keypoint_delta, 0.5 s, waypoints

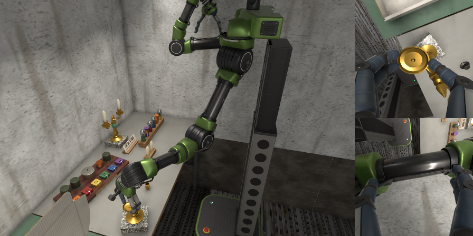R 183 239 1483, 0 100 0, -96 0 27, 126, tips 0 -75 146, 12 74 147, -12 74 147. L -214 822 699, -1 100 2, -74 -2 67, 51, tips 0 34 145, 12 -34 146, -12 -34 146. Base. Camera 1854, 0 49 87, 100 1 0

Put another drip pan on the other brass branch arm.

R500500500 L500510500511501489489500509t500495499i500504499m500504499 B500500500
